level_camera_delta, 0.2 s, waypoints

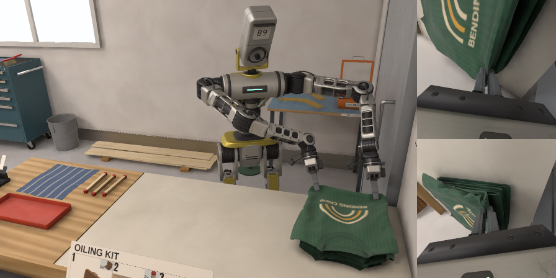R 426 834 1340, 13 78 -61, 30 56 77, 6. L 638 833 1259, -1 81 -59, 30 56 77, 7. Base. Camera 1729, -2 40 92, 100 4 0

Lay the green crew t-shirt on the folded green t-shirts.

R498503500500500500499 L498503500500500500499 B500500500
